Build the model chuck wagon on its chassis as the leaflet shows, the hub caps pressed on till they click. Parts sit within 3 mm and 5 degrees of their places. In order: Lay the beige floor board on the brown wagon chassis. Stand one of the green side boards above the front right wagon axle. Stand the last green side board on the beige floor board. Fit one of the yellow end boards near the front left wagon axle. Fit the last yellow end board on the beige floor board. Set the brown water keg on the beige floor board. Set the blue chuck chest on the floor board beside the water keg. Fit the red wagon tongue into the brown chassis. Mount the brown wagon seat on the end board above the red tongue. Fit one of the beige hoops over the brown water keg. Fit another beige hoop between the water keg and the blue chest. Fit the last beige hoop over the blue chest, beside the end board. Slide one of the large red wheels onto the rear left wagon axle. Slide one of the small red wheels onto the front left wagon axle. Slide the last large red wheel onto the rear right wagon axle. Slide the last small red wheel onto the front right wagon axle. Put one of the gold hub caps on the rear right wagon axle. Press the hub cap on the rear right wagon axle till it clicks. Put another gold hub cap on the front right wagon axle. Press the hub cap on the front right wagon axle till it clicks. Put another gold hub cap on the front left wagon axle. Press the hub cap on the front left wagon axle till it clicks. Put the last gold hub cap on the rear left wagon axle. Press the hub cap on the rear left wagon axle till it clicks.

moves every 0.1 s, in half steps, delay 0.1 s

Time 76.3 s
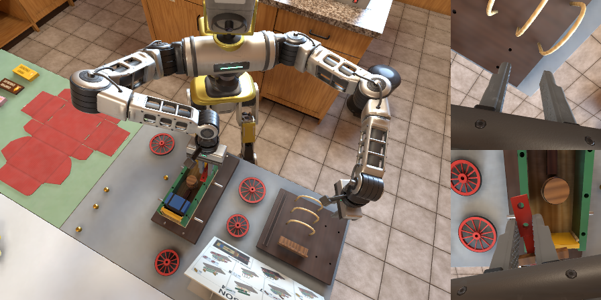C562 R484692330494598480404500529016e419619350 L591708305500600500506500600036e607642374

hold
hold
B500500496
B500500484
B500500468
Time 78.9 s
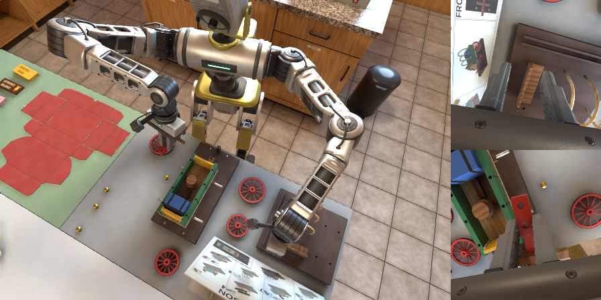C562 R458672347488598482418501557016e401608386 L539708281500600500541500591036e579642340

R593504539502494501500
R587544536500492500500
R576576532501492498500
R557598524501492498500
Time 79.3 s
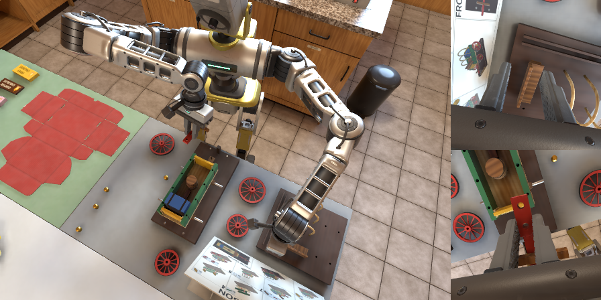C562 R477676355488598482415499553016e417605378 L539708281500600500541500591036e579642340

R542610518498492499500
R530616512498494499500
R520618509501494498500
R513610505501494498500e540550465
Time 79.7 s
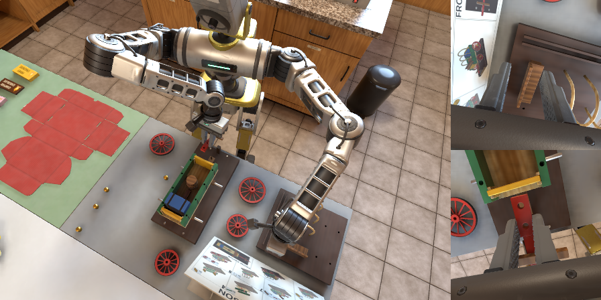C562 R486700359489598481412500548016e428616368 L539708281500600500541500591036e579642340

R508594502498494499500
R504564502
R500536500500498500500
R498516499
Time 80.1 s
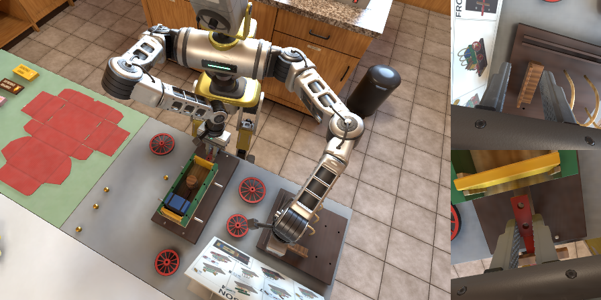C562 R487718359491598481411500545016e434623363 L539708281500600500541500591036e579642340

hold
hold
hold
R500502500
R500506500
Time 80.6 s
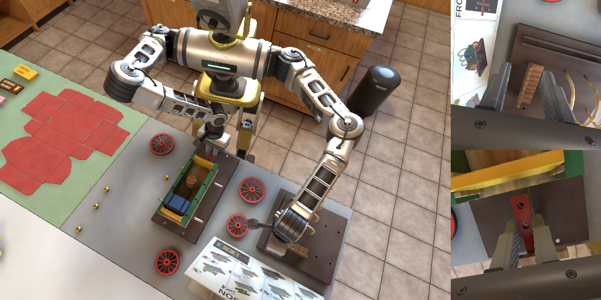C562 R487720359490598481411500545016e434624363 L539708281500600500541500591036e579642340

R500508500
R502510501
R502510501
R500510500
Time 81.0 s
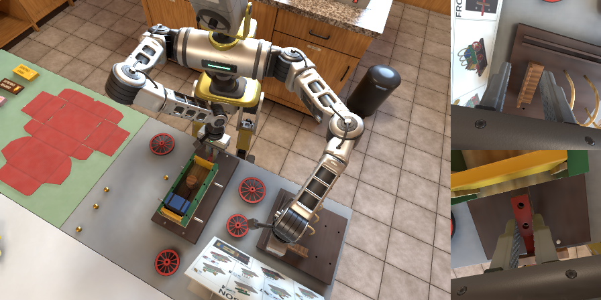C562 R487722359490598481411500545016e435625362 L539708281500600500541500591036e579642340

R500510500
R500510500
R500510500
R500510500
